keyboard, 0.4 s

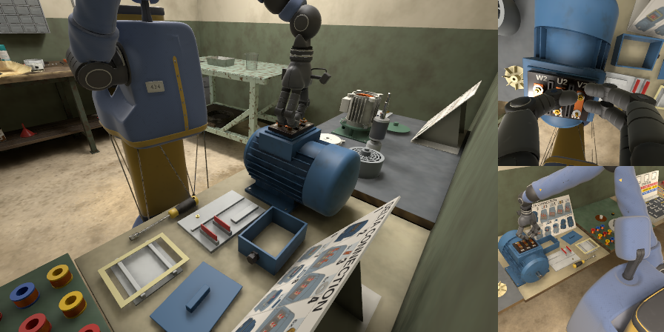R 138 264 706, -1 100 -1, -58 -1 -81, 9, tips 0 -17 159, 15 15 160, -15 15 160. Camera 534, 1 51 86, 100 -2 0

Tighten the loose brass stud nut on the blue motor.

> d1 f3 w4 q31 x3 thumb 0 4 0 index 0 -3 0 middle 0 -3 0
